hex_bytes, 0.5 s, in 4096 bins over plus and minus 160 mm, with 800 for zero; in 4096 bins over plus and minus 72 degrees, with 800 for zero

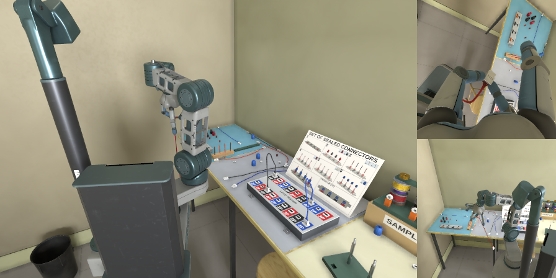R -176 342 1066, 5 90 43, 100 -3 -4, 14, tips 0 -16 156, 98 0 156, 0 17 156, -99 0 155. Base. Camera 731, -2 40 92, 100 5 0

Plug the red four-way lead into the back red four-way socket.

80680280A800800800FF980080080080080080080080080080080080083C7FE76B
